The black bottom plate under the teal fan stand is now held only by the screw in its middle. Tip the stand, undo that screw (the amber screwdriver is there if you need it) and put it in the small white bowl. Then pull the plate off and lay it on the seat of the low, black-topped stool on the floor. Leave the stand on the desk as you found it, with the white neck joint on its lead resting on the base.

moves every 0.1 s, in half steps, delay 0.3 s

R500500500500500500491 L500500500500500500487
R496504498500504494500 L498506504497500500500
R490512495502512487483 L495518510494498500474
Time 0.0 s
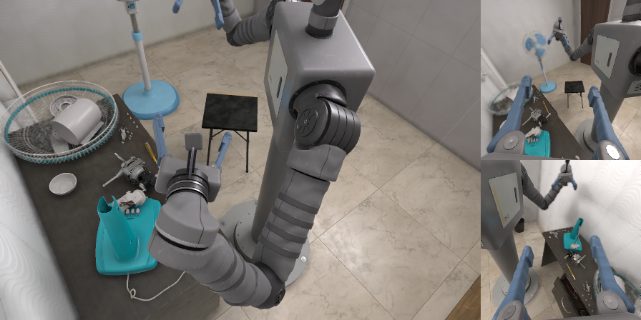C552 R476615472499536407409461486124e509668546 L482611355495522597596529498124e522672297

R484526491504524475500 L490538519487494501500
R478538487505536463474 L486556529483490502470
R474546483507544454500 L479576540474488501500
R470550481507548448492e516512497 L474592549470486500487e527508497
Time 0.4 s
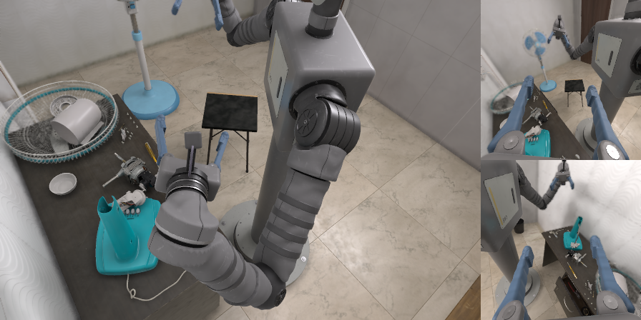C552 R475617472497537407407466489122e509668546 L482613356495524597596529498103e523672296

R468552483509550447500e510506499 L470602553466486501500e524506497
R468552483507552445491e506502500 L466604555465484499487e517504498
R470552484507552445500e500494506 L463604554465484499500e509498495
R470552484507552445492e493488507 L461604553465484496487e499494496
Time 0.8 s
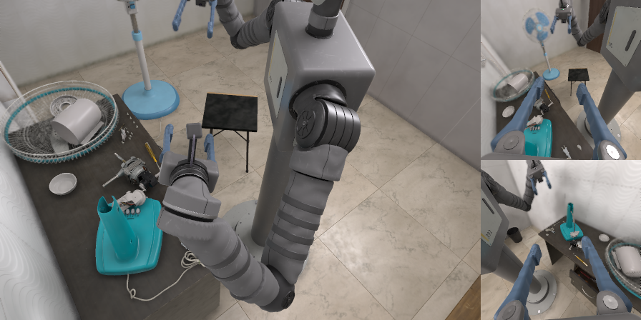C552 R470625469484544412401494514090e513670546 L478627364488539591596529501072e528673296

R471552486509550444500e484484506 L461604553465486496500e489492497
R473554484509550444491 L460604554466486498487e477492501
R471556483509550444500 L460602554465486499500e468494507
R470556481509550444491 L460602554466484501500e461496513
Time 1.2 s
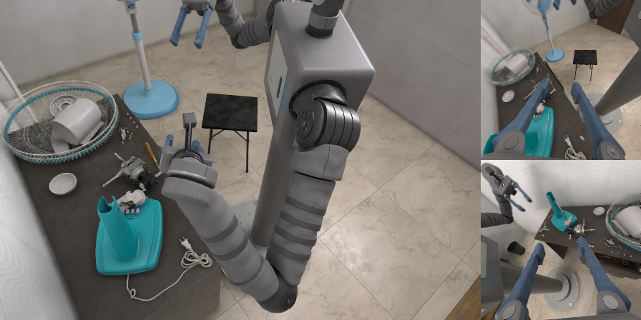C552 R465634466474556421414524545073e513670547 L471646374481558579596528503047e529674295

R470558481509550444500 L466602555466484504500e459500520
R469560480509550444492 L470602556467484505500e457508527
R467564478507552445500 L477596555470484508500e460504525
R466568474509550447491 L483584550474484510500e464492513
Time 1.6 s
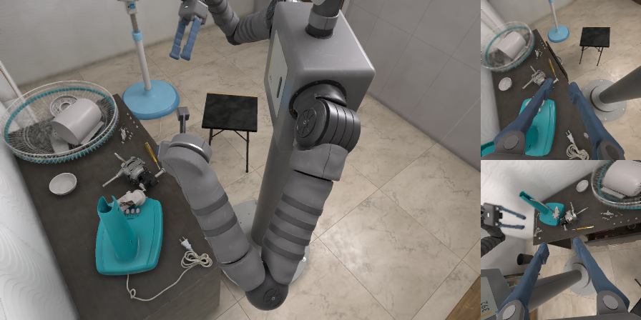C552 R460644462474569433445546569055e508666547 L464665384475573564596528505034e524672296

R465572472510550445500 L491568541481486512500e470484502
R462574469510550445492 L496550528487488509500e476482497
R458578468510550445500e452492467 L499530517493492507500e485486495
R457584466510550445500e456490469
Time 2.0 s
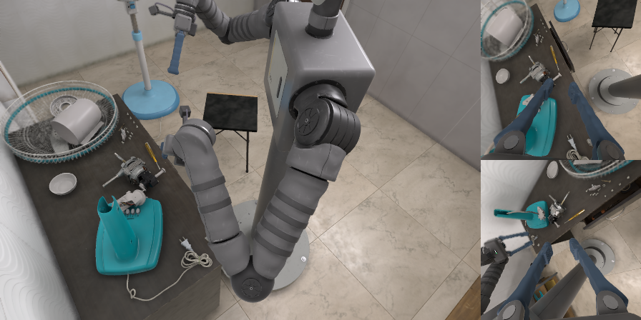C552 R454655459480579443481554582038e499664544 L461680392468581549594533507034e517673300

R454590463512550447500e457492466
R450594459512550447500e456498456
R446598454510550448500e455500449
R445602453510550448497e458508441
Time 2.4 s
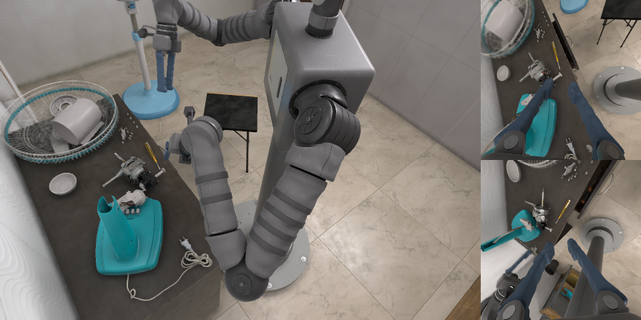C552 R446671452495588454531546584030e490662538 L460686396461583541592538510034e513670300

R443604451510550451500e460516431
R441602451511548455500e462514427
R447600456509542462500e470518430
R458594465507532472500
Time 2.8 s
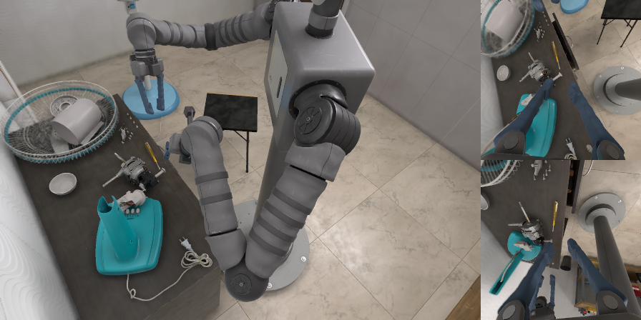C552 R438686445510590459563527573030e482662529 L460686396461583541592538511034e513670300

R474582477504522483500
R487562488
R496540496
hold
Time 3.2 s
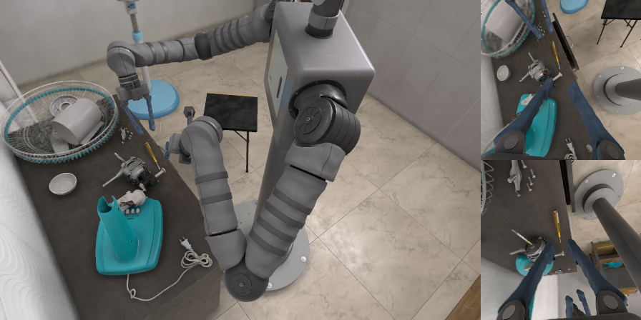C552 R429704437523589460584503555027e476665516 L460686396461583541592538511034e513670300

hold
R500500500
hold
hold
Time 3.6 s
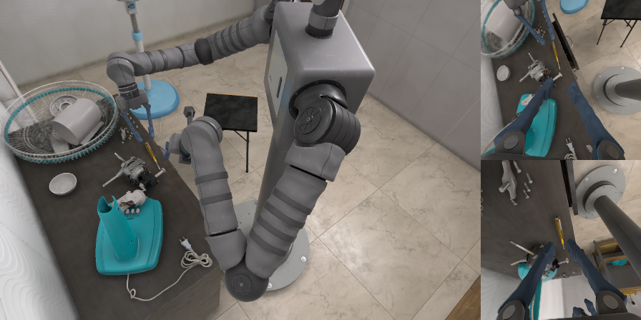C552 R427713436524588460586500551027e477668513 L460686396461583541592538511034e513670300

R499512501
R497526505
R498540507
R498548507500498500500
R500550506
R498548504
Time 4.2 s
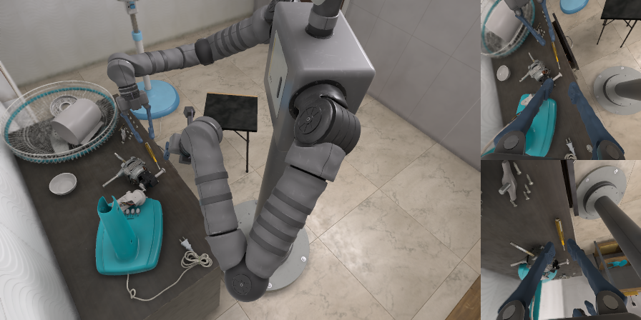C552 R427714436523588460586500551027e477669512 L460686396461583541592538511034e513670300

R500542503500500500500e506506498
R499536501e503502500
R499522501
R500510500
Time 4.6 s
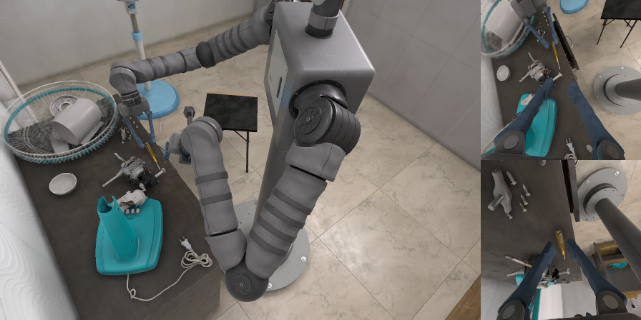C552 R427722437524588460586500551027e479671511 L460686396462583541592538511034e513670300

hold
hold
R500504500500500500490
R500504500500500500490
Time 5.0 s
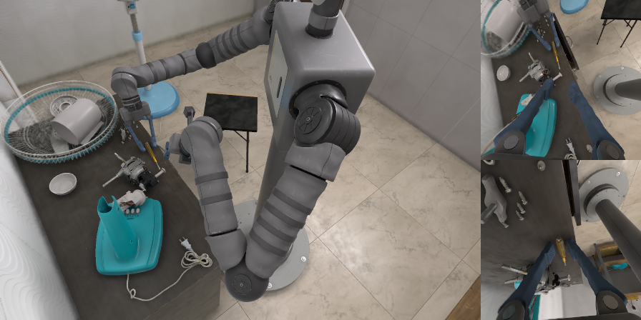C552 R426728437524588460586500551027e479671511 L460686396461583541592538511034e513670300

R500504500500500500490
hold
hold
R500502500500500500490
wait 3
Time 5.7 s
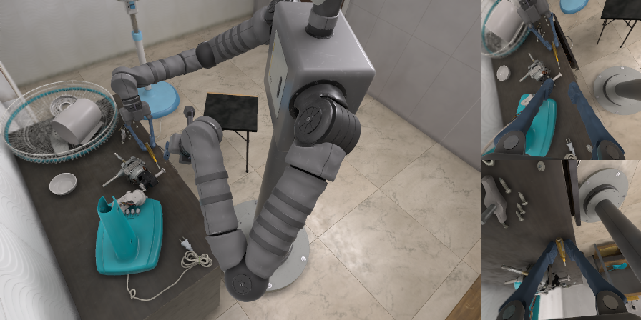C552 R426728437524588460586500551018e479671511 L460686396461583541592538511034e513670300

hold
hold
hold
hold
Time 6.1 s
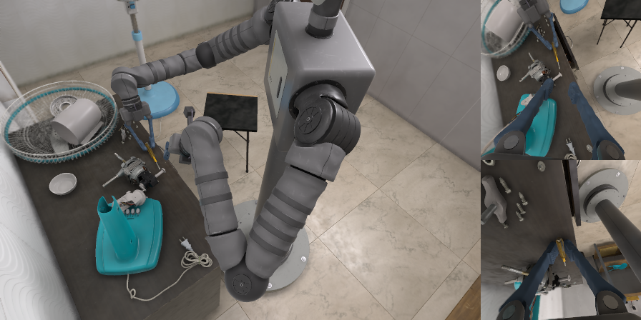C552 R426728437524588460586500551014e479671511 L460686396462583541592538511034e513670300

hold
R500490500
R500476500
R499450499
R499432499
R500410497499504501500
R502402496497506505500 L499502501
R503414489495514512500 L490502506
